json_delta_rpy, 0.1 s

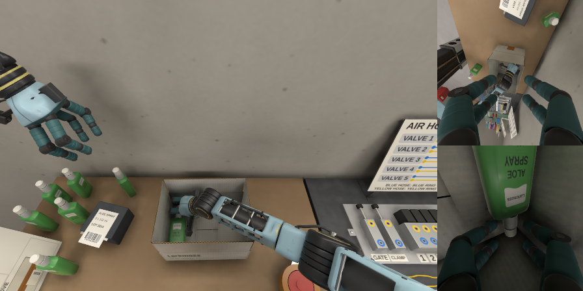R 441 140 44, 28 50 -82, -2 86 52, 40, tips 19 -28 131, 19 28 131, -19 27 131, -19 -28 131. L 416 293 443, -9 -38 -92, 98 13 -15, 44, tips 18 30 131, 19 -30 131, -19 -30 131, -19 30 131. Base. Head 0 49. Camera 132 2 758, 66 0 -75, 0 -100 0

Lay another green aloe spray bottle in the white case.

{"right": {"position": {"x": -1.1, "y": -1.6, "z": 3.6}}, "left": {"position": {"x": 1.2, "y": 3.6, "z": -2.9}, "rotation": {"roll": 0.7, "pitch": 0.5, "yaw": 1.7}}}
